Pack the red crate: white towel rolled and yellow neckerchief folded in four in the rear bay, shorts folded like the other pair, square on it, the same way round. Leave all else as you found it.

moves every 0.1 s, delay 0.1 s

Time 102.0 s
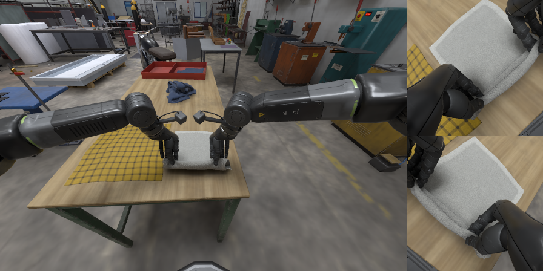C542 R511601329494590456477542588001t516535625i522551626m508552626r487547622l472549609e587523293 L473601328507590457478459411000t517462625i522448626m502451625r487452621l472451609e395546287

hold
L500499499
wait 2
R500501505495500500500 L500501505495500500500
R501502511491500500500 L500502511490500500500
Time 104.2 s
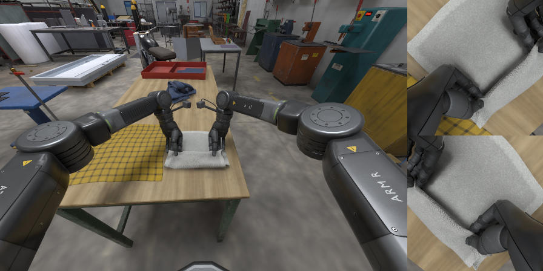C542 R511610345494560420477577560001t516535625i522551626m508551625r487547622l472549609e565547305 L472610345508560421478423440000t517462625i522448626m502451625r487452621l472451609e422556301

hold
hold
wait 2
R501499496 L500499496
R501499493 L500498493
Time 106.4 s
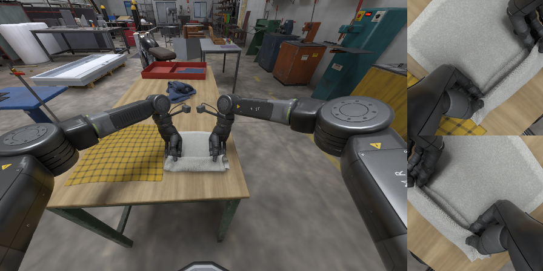C542 R511610338494563423477574563001t516535625i522551626m508551625r487547622l472549609e573542303 L473611338508563423478426437000t517462625i522448626m502451625r487453621l472451609e413555298

R501494493507500500500t500493499i500515500m498515500r500518501l499519501 L500494492506500500500t498510499i499486500m500482500r499478502l499482501
R500495495506500500500t500488499i501518500m499515500r501516500l501518500 L500495495506500500500t498515500i499486499m500483500r500484500l501484499
R500495497506500500500t500485500i501516499m499513500r501509499l502510499 L501495497506500500500t499517501i499485498m501487501r501491499
R500495498506500500500t500493500i500506499m500505500 L501495498506500500500t500508501i499493499m501495501r501497499l501495499
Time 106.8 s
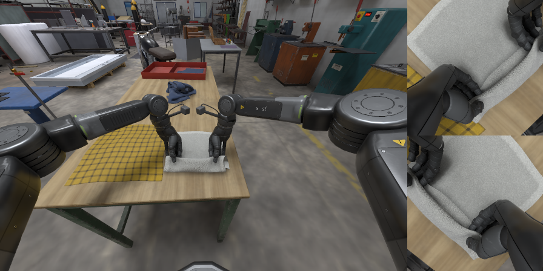C542 R511609336494570429477568569018t515531624i521564626m504565625r487565622l471567610e577538302 L472609336507570429478432430018t515469623i521437626m503435625r487434623l471434610e408554296

R501495499507500500500 L500495499506500500500t500501500i500498500e494493497
R501494500509500500500i500498500m500499500 L500494501509500500500i500501501m500501500
R500493502511500500500t500505500i500500501r500497500l500497500 L500493502511500500500t500499500
R500492503512500500500t500510499i500498500m500499500 L500492503512500500500i500501500
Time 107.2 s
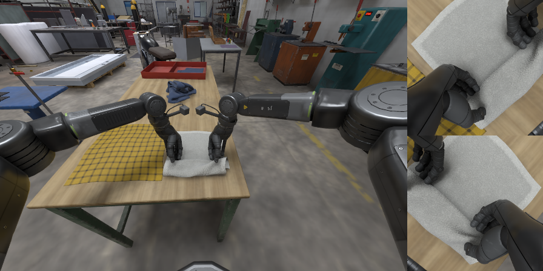C542 R511607336494577436477561576031t515524624i521570625m504570625r488569622l473571609e580534300 L473607336507577437478439424031t515476624i521430625m504430625r487431622l472429609e405551294

R500493503512500500500t500500501i500499500r500501500l500501500 L500492503513500500500
R500493501512500501500t500496501 L500493501512500500500
R500493498512500501500e505485492 L501493498512500500500
R501492497512500500500 L501493497511500500500
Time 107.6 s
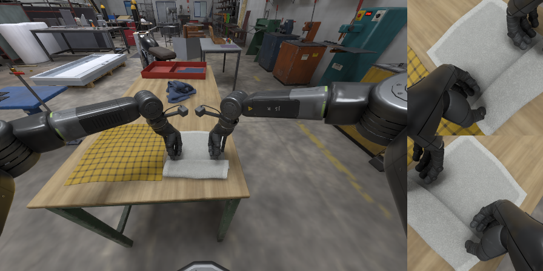C542 R511605338494586450477547585027t515527624i521569625m504569625r488569622l473570609e583529297 L472605338507587451478453414030t515476624i521431625m504431625r487431622l472429609e401548291

R501492496512500500500 L501492496512500500500
R500493496511500500500 L500493496511500500500
R500493497510500500500 L500493497511500500500
R500495498507500500500 L500495498507500500500
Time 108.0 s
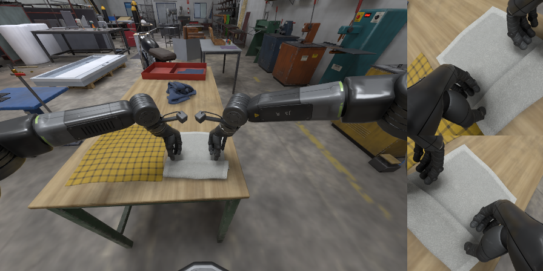C542 R511604338493593463477534591029t515525625i521569625m504569625r488569622l473571609e585523295 L473604338507593464478466409030t515476624i521431625m504431625r487431622l472429609e397547289

R501498498
hold
hold
hold
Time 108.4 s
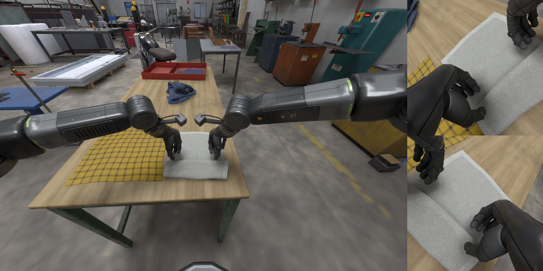C542 R511602338494595471477527593029t515525625i521569625m504569625r488569622l473571609e586521293 L472603338507596471478473406030t515476624i521431625m504431625r487431622l472429609e395547288

R501505498504500500500t500503499r500497500l500498500 L501505496504500500500r500502500l500502500
R501511496508500500500t500508499i500497500m500499500 L501511494508500500500t501492498i500504499m500502499
R500514494510500500500t500502500i500499500r500498500e501501500 L500514493510499501500t500499500i500502500m500502500r500502500
R500514494510500500500t500503500i500498500m500499500e504508502 L500513494510499500500t500496500i500502500
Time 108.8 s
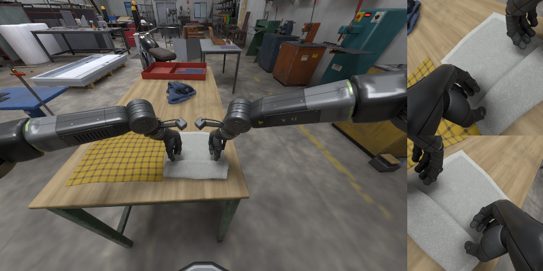C542 R511605338493597475477522595025t515528624i521568625m504568625r488567622l472570609e586521293 L473605337507597476478478405027t515474624i521432625m504432625r488432622l472430609e394548287

R500513496t500497500m500498500e504512504 L500512495506500500500t501486497i500507499m500504499e495505497
R501511498t500498500 L500510498t500501500i500501500m500501500r500501500l501502500e499502499
R500509499 L501508499t499505501l501500500
R500509499 L501509499i500496501
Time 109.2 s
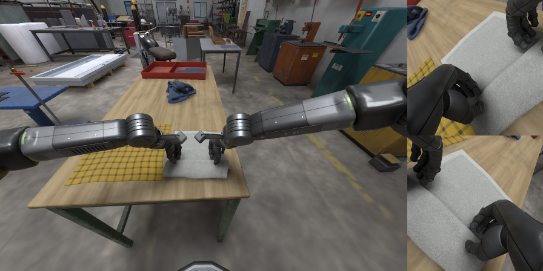C542 R511609337493598484477514596023t515529624i521566625m504567625r488567622l472569609e587523294 L473609336507599485478487403014t516465622i521437624m504435625r488433622l472431609e392549285

R500505499
Lr500499500
L500499499
hold
Lt500501501
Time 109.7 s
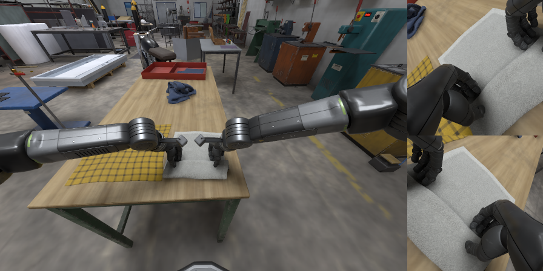C542 R511612337493598484477514596023t515528624i521566625m504566625r488567622l472569609e586525295 L473612336507599485478486403024t515472624i521434625m504434625r488433622l473431609e392551286

Rt500504500i500496500m500496500r500495500l500495500 Lt500496500i500505500m500505500r500505500l500505500
hold
Rt500504500i500496500m500496500r500495500l500494500 Lt500495500i500506500m500505500r500505500l500505500
Rt500504500i500495500m500496500r500495500l500494500 Lt500496500i500506500m500505500r500505500l500505500
Rt500504500i500495500m500496500r500495500l500494500 Lt500496500i500506500m500505500r500505500l500505500
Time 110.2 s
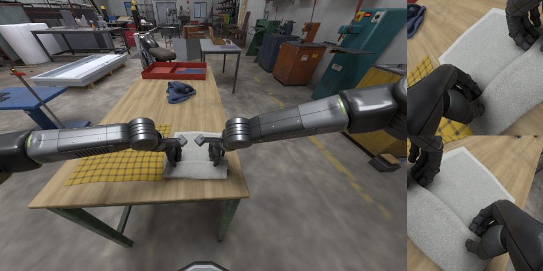C542 R511612337493598484477514596016t515531624i521562625m504562625r488561622l472563610e586525295 L473612336507599484478486403015t515469625i521439626m504440625r488438622l473437609e392551286

Rt500505500i500495500m500495500r500495500l500494500 Lt500495500i500506500m500505500r500505500l500505500
R501500499t500505500i500494500m500495500r500495500l500494500 Lt500494500i500507500m500505500r500505500l500505500
Rt500506500i500494500m500495500r500495500l500494500 Lt500493499i500508499m500505500r500505500l500505500
Rt500508499i500492499m500494499r500495500l501494500 Lt500492499i500509498m500506500r500505500l500505500
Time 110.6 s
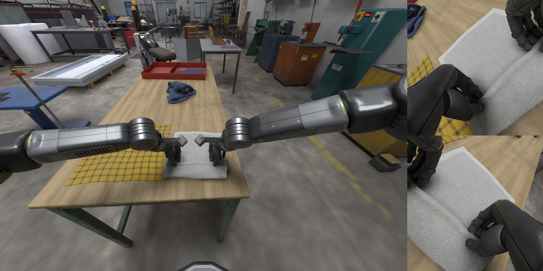C542 R511612337493598484477514596010t515532625i521558626m504558626r488555622l472556610e586525295 L473612336507599484478486403008t515467625i521444627m504445626r487444622l472442609e393551286

Rt500504499i500491498m500493499r500495500l501495499 Lt499494499m500506499r500505500l500505500
Ri500491498m500493499r500495500 Lt499496499i499505499m500504499r500506500l500505500
Ri499497499m500493499 Lt501480493i498513495m500506497
Rt499508498i499497499m500497498 Lt503464483i497521490m501510494
